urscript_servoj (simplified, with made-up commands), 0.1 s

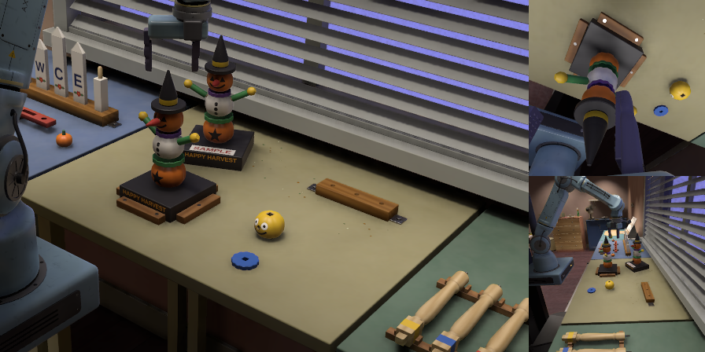R joints -23 27 -28 98 -5 69 109, 555 24 247, 0 0 -100, 67 -75 0, 72. Torso joints 485. Camera -616 -949 817, 73 50 -46, 58 -81 5
servoj([-0.4007, 0.4627, -0.4899, 1.7130, -0.0848, 1.2099, 1.9050])
rq_move(1)
set_torso([0.485])

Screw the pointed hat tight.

servoj([-0.3877, 0.5259, -0.4802, 1.5512, -0.1142, 1.3305, 1.8891])
